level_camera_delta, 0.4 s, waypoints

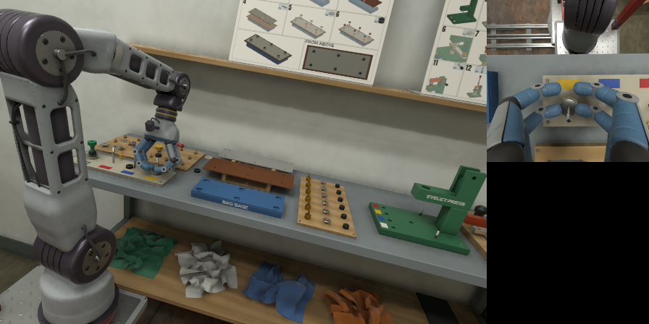R -200 363 755, -8 94 -33, -98 -1 20, 16, tips 18 -16 131, 18 16 130, -18 18 131, -18 -18 131. Base. Camera 379, 6 36 93, 99 -15 0

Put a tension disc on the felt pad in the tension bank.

R500501500500500500508t500495500i500505500m500493494r500505495 B500500500
